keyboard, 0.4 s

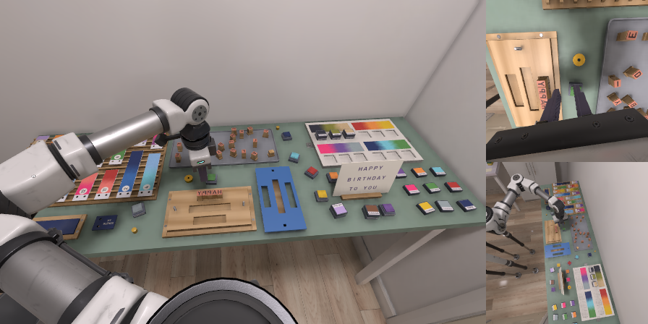R -115 506 415, -1 100 0, -27 0 96, 25. Base. Head -13 48. Camera 571, 0 74 67, 100 0 0

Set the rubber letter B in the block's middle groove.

> d25 f7 w111 q25 l1
